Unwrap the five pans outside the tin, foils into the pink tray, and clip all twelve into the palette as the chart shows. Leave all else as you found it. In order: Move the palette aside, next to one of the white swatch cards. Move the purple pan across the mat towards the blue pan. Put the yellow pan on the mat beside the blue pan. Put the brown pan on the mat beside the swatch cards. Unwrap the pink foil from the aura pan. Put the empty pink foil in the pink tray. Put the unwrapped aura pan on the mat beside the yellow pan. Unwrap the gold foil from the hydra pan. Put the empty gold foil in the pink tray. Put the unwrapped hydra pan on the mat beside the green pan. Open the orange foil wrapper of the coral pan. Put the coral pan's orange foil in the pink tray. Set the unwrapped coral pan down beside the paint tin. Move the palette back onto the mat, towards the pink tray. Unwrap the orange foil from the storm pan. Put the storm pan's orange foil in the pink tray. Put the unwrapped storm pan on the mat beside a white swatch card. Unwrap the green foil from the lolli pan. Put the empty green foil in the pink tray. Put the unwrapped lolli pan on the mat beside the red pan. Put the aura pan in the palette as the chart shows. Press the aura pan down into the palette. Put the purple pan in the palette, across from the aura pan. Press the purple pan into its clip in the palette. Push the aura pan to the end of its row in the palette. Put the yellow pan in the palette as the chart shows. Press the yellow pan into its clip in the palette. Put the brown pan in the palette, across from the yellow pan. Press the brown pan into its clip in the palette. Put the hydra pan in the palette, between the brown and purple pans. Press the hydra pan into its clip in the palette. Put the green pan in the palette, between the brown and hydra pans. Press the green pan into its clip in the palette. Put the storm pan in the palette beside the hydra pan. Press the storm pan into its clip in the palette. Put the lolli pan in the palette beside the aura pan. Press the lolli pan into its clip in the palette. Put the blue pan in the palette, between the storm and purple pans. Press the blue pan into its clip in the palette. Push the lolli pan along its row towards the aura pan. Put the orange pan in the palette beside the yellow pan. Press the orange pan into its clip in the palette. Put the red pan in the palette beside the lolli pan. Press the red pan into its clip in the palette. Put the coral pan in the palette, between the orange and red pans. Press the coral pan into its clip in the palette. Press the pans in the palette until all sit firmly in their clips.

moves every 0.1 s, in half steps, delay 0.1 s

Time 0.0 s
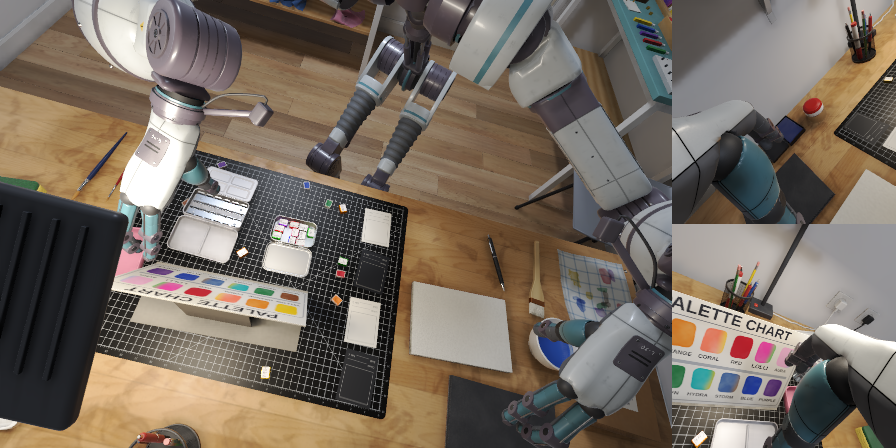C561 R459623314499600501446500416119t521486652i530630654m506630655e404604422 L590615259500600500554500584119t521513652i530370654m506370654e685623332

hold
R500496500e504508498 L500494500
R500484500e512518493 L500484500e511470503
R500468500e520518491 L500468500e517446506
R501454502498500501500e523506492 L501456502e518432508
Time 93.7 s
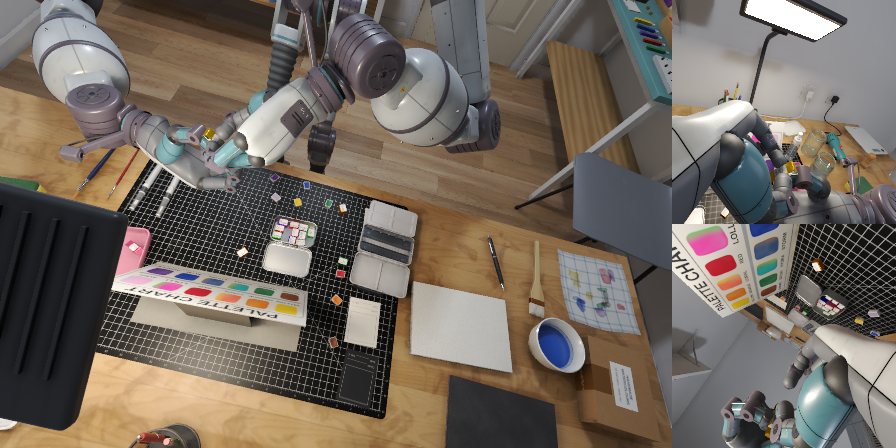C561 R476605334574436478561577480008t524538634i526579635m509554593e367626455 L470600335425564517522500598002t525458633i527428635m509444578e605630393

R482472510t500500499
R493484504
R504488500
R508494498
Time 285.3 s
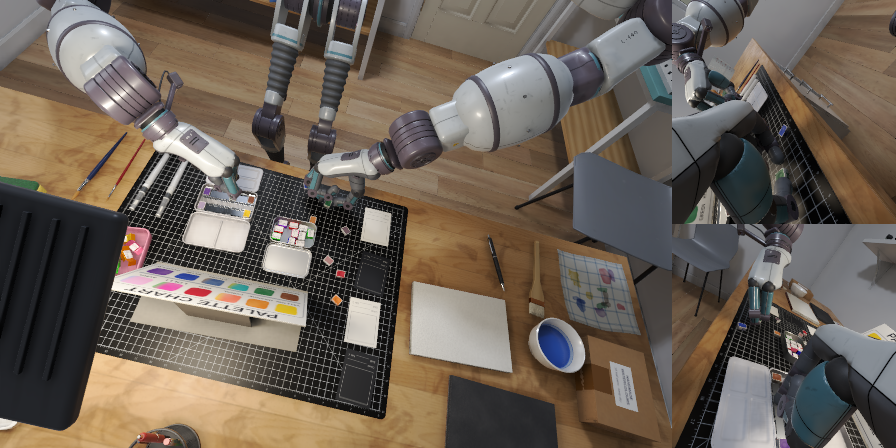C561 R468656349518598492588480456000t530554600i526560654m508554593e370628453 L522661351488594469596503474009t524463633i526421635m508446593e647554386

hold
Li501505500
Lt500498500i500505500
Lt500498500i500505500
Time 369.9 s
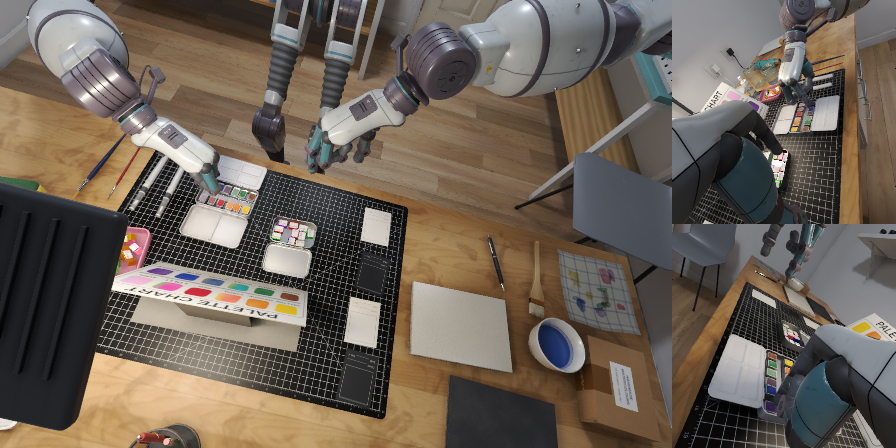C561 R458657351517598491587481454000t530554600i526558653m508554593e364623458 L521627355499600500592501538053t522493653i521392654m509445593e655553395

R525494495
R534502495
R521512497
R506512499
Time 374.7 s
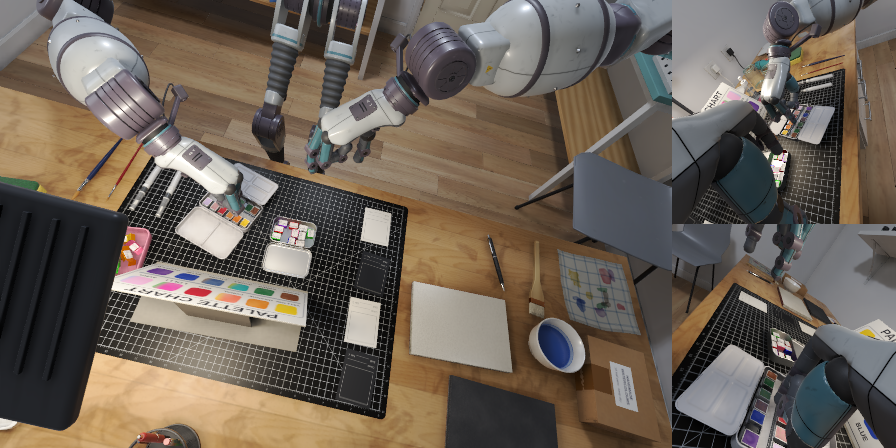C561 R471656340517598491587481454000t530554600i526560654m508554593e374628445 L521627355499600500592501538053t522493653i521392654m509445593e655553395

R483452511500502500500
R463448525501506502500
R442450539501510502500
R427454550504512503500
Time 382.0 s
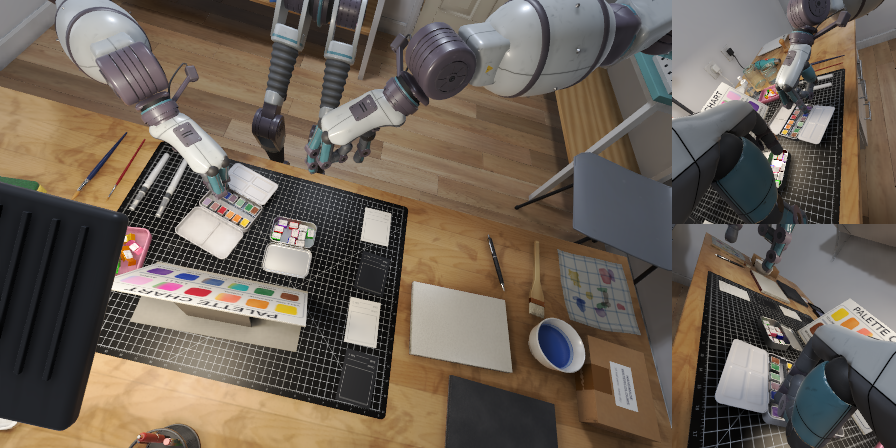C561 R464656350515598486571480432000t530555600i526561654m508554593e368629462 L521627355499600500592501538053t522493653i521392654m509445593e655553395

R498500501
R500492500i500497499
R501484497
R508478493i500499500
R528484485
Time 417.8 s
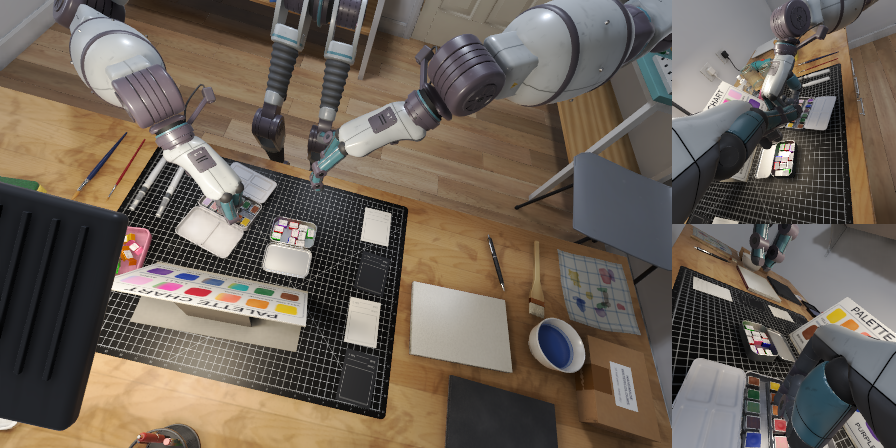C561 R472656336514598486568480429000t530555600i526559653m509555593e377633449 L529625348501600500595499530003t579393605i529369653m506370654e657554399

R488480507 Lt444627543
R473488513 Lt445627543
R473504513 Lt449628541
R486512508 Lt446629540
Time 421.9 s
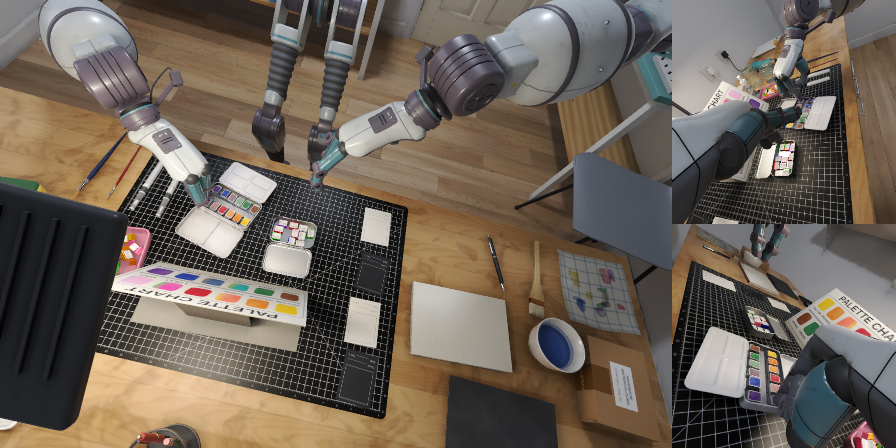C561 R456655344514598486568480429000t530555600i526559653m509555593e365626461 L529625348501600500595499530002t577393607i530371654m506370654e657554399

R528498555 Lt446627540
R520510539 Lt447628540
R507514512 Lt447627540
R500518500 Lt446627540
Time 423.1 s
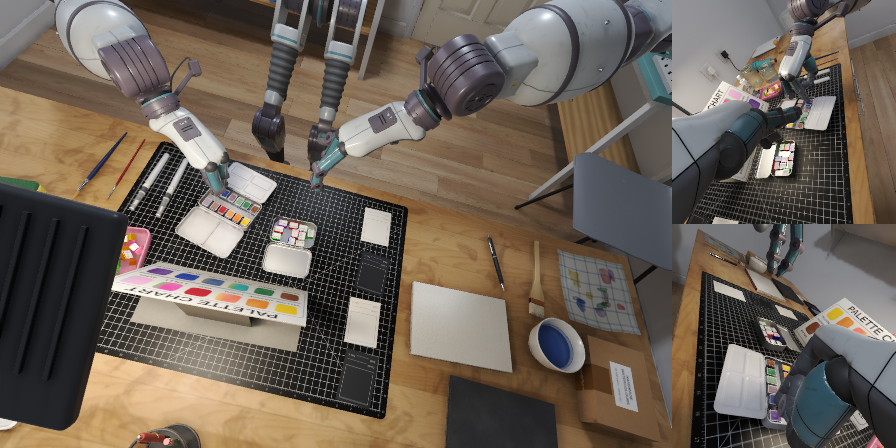C561 R464654350514598486568480429000t530555600i526559653m509555593e368629462 L529625348501600500595499530002t577393607i530371654m506370654e657554399

R499508503 Lt446627540
R498490501 Lt447628540
R505482497 Lt447627540
R519484489 Lt446627540
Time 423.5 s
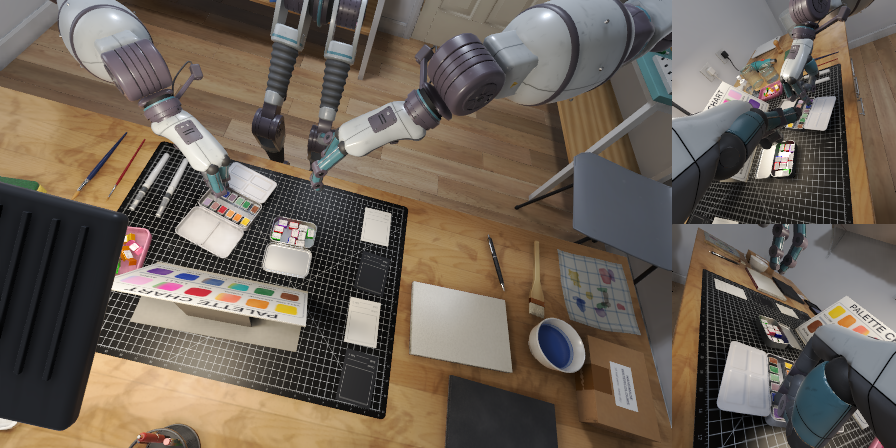C561 R464655350514598486568480429000t530555600i526560654m509555593e368629463 L528625348501600500595499530002t577393607i530371654m506370654e657554399

R527496487 Lt448628540
R518510490 Lt447627540
R507516496 Lt446627540
R500518500 Lt447628540
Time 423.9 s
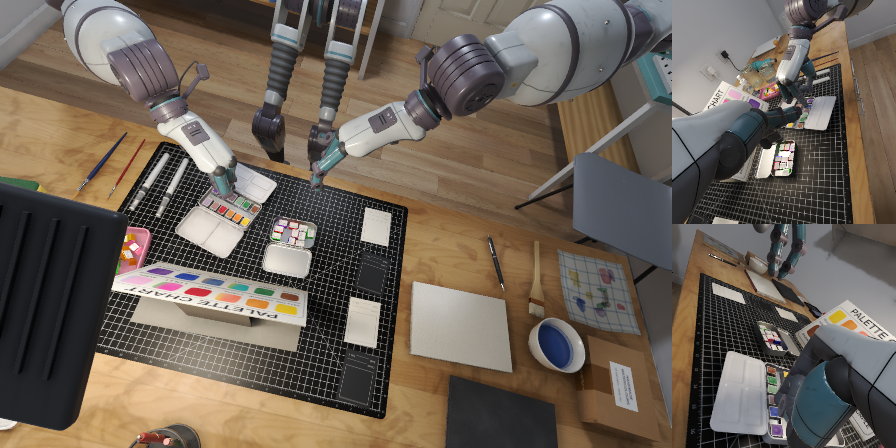C561 R468654348514598486568480429000t530555600i526560654m509555593e371631459 L529625348501600500595499530002t577393607i530371654m506370654e657554399

R498508501 Lt447627540
R498490501 Lt446627540
R505482497 Lt448628540
R521484488 Lt447627540
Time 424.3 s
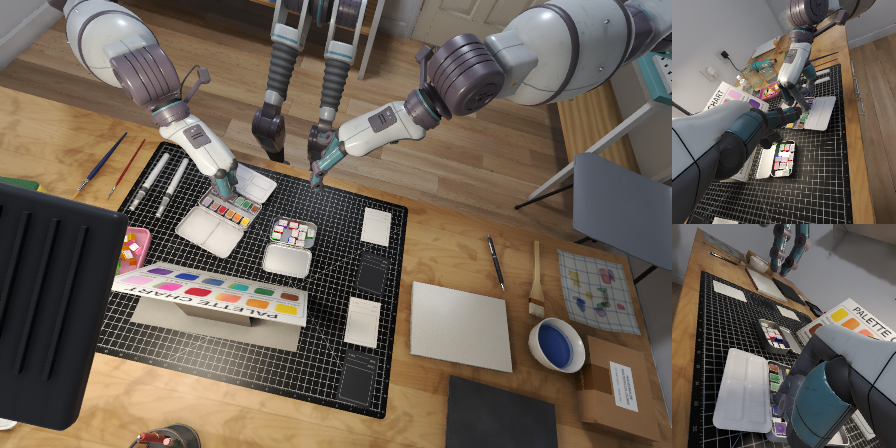C561 R468655349514598486568480429000t530555600i526560654m509555593e371631460 L528625348501600500595499530002t577393607i530371654m506370654e657554399

R529498486 Lt446627540
R520510491 Lt447628540
R507516496 Lt447627540
R500518500 Lt446627540
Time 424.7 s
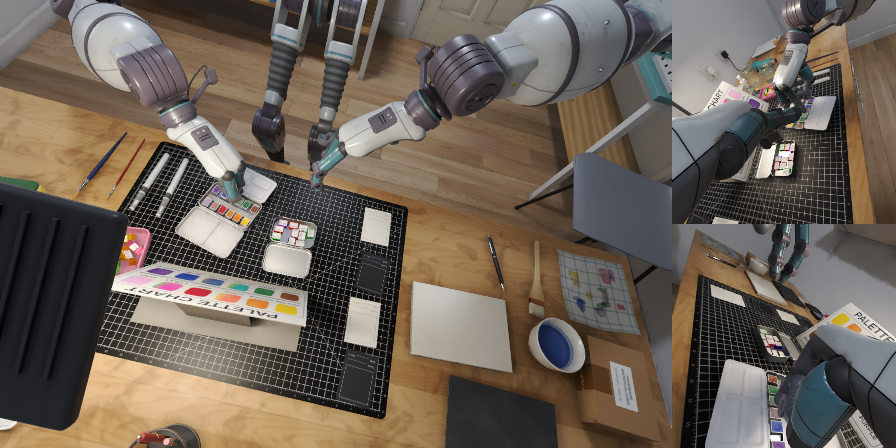C561 R472654346514598486568480429000t530555600i526560654m509555593e374633456 L529625348501600500595499530002t576393608i530371654m506370654e657554399

R498508501 Lt448628540
R498492501 Lt447627540
R500482500 Lt446627540
R502484499 Lt448628540
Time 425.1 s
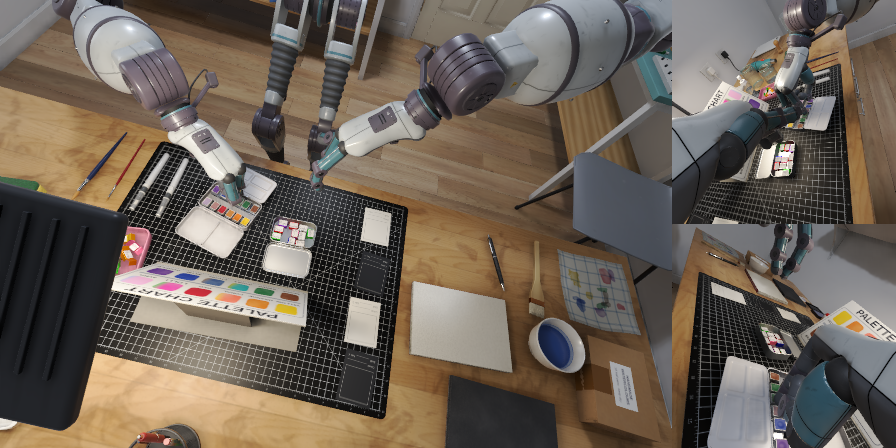C561 R472655346514598486568480429000t530555600i526560654m509555593e374633456 L528625348501600500595499530002t577393607i530371654m506370654e657554399

Lt447627540
Lt446627540
Lt447628540
Lt447627540
Lt447627540
Lt448628540
Lt447627540
Lt446627540
R500494500 Lt448628540
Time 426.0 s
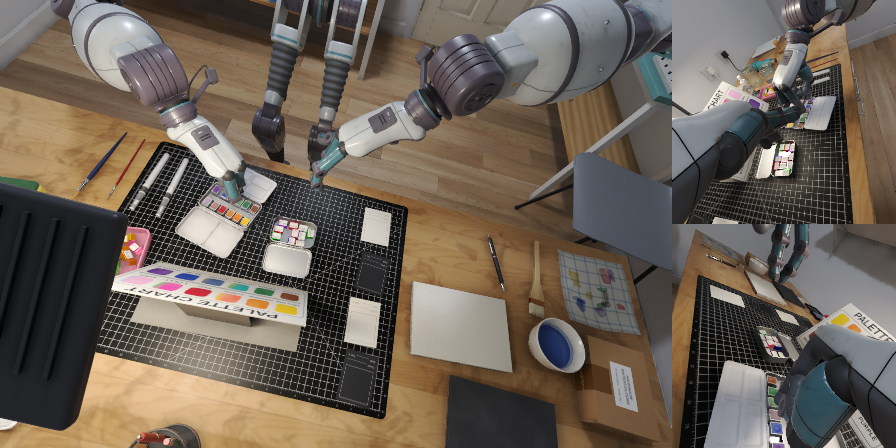C561 R472653346514598486568480429000t530555600i526560654m509555593e374633456 L528625348501600500595499530002t577393607i530371654m506370654e657554399

R500476500 Lt447627540
R490456503501498502500 Lt446627540
R468446513 Lt447628540
R446444525504496503500 Lt447627540
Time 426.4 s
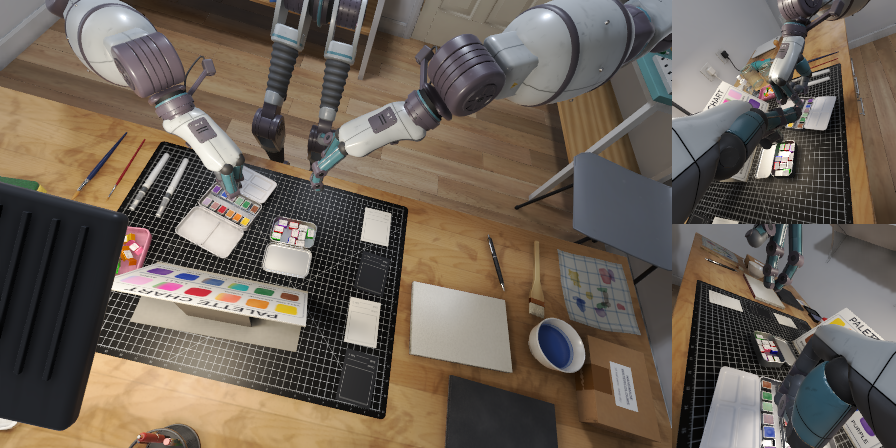C561 R471647347513598486568481430000t530555600i526560654m509555593e373631454 L529625348501600500595499530002t576393608i530371654m506370654e657554399

R424446535504494503500 Lt446627540
R409446539504494503500 Lt448628540
R406450541506494503500 Lt447627540
R410452540506494503500 Lt446627540
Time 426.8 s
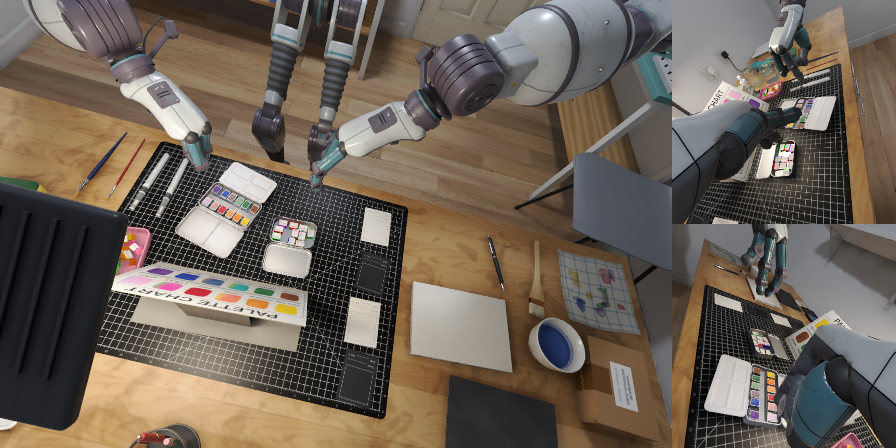C561 R454637354512599488571483432000t530555600i526560654m509555593e360620460 L528625348500600500595499530002t577393607i530371654m506370654e657554399

R421458535505494504500 Lt448628540
R434466530504494503500 Lt447627540
R452476520 Lt446627540
R468484513503498501500 Lt448628540
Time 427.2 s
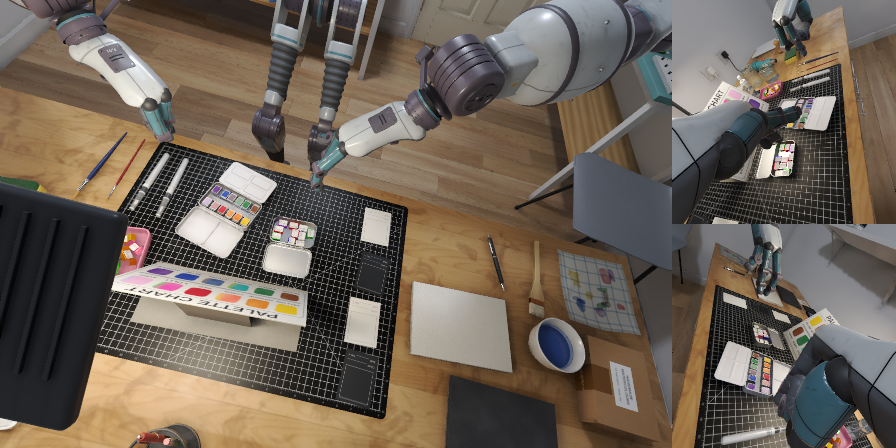C561 R439628361510599491574486434000t530555600i526560654m509555593e349606469 L528625348500600500595500530002t577393607i530371654m506370654e657554399

R485492506 Lt447627540
Lt446627540
Lt448628540
Lt447627540
Lt446627540
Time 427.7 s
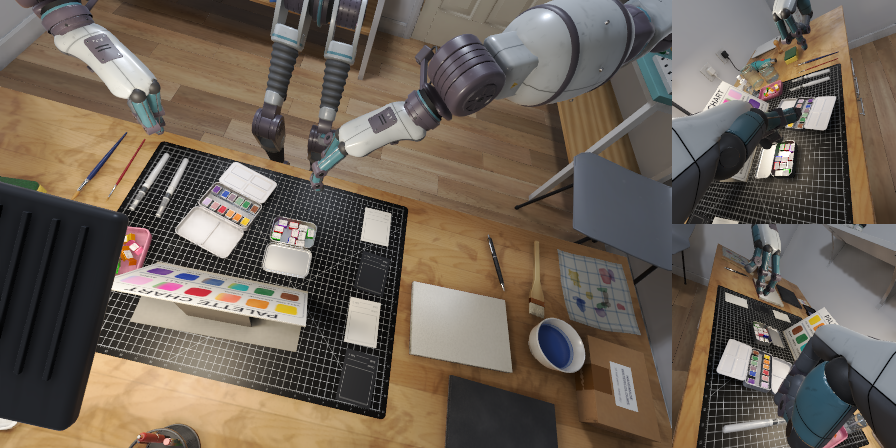C561 R436627362510599492574487435000t530555600i526560654m509555593e346602472 L529625348501600500595499530002t577393607i530371654m506370654e657554399

Rt500501506i499507502m500500503 Lt448628540
Rt498495528i498528505m499504521 Lt447627540
Rt495470549i500550504m498520546 Lt446627540
Rt493441545i502554499m497558555 Lt448628540
Rt494439524i505536497m498570538 Lt447627540
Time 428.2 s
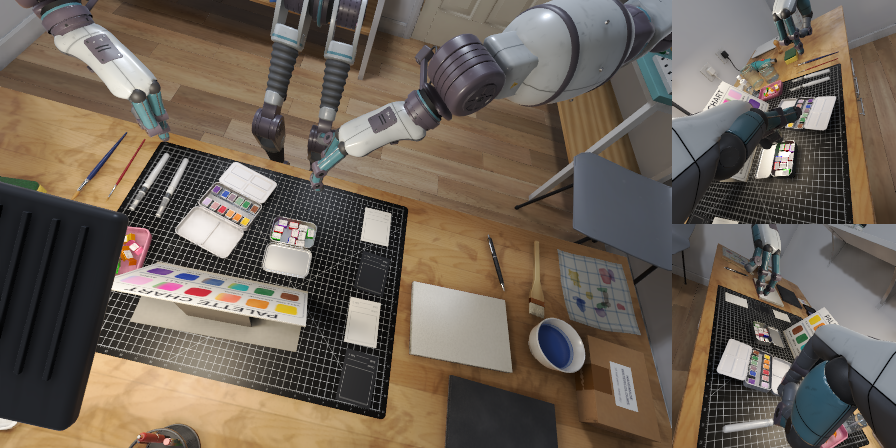C561 R436627362510599492574487435003t528549628i524587659m508558617e346602472 L528625348501600500595499530002t576393607i530371654m506370654e657554399

Rt497462505i505523495 Lt446627540
Rt499484498m500525501 Lt448628540
Rt500494498 Lt447627540
Lt447627540
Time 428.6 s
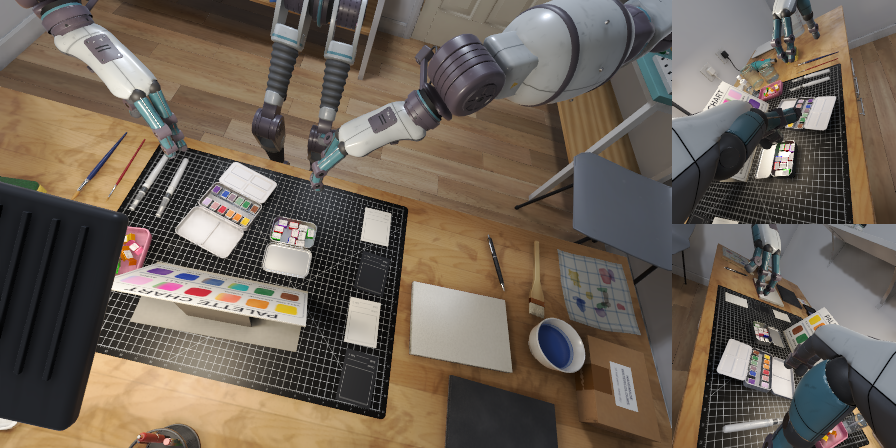C561 R436627362510599492574487435116t522490653i529626655m506627655e346602472 L528625348501600500595499530002t576393608i530371654m506370654e657554399

Lt448628540
Lt447627540
Lt446627540
Lt447629540
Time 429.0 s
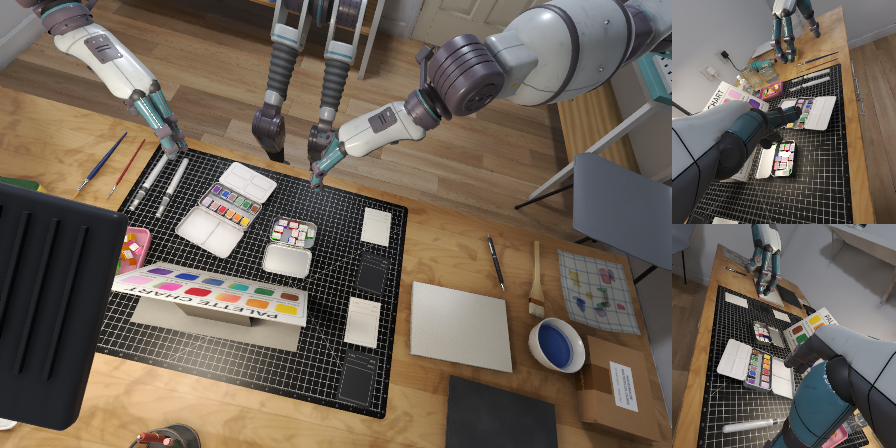C561 R436627362510599492574487435119t522486652i530626655m506630655e346602472 L528625348501600500595499530002t577393607i530371654m506370654e657554399

Lt447627540
Lt446627540
Lt448628540
Lt447627540
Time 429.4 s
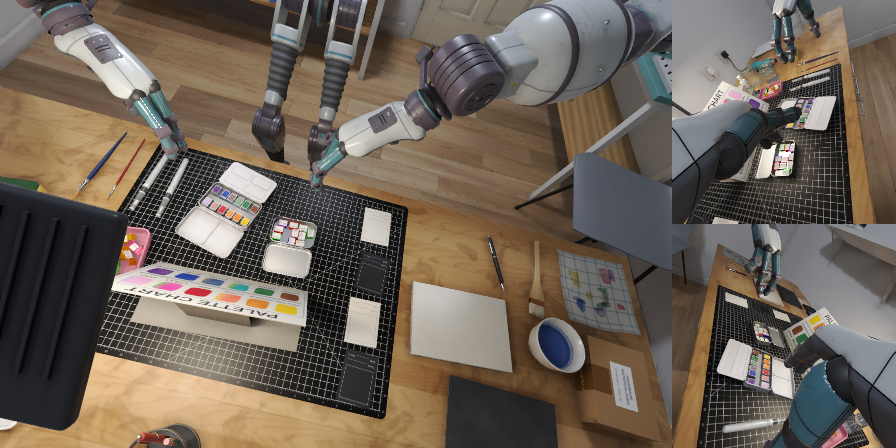C561 R436627362510599492574487435119t522486652i530626655m506630655e346602472 L528625348501600500595499530002t576393607i530371654m506370654e657554399

Lt447627540
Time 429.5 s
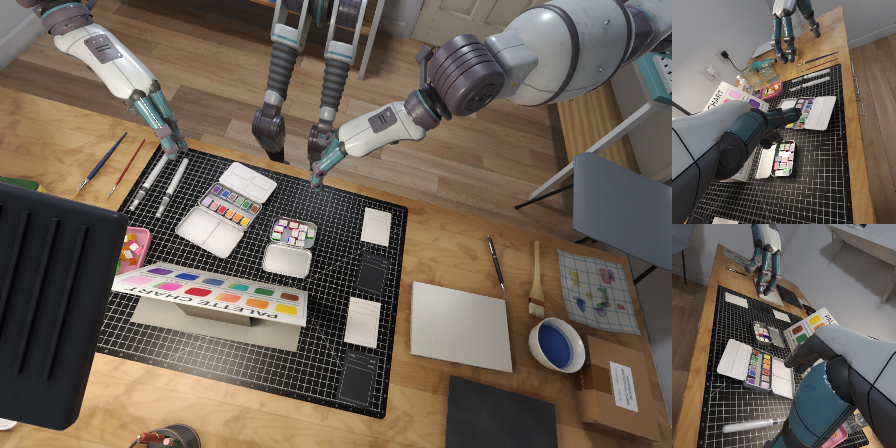C561 R436627362510599492574487435119t522486652i530626655m506630655e346602472 L528625348501600500595499530002t576393608i530371654m506370654e657554399

Lt448628540
Lt447627540
Lt446627540
Lt448628540
Lt447627540
Lt446627540
Lt448628540
Lt447627540
Lt447627540
Lt448628540
Lt447627540
Lt446627540
Lt448629540
Lt447627540
Lt446627540
Lt448629540
Lt447627540
Lt446627540
Lt448628540
Lt447627540
Lt447627540
Lt448628540
Lt447627540
Lt446627540
Lt448629540
Lt447627540
Lt446627540
Lt448628540
Lt447627540
done
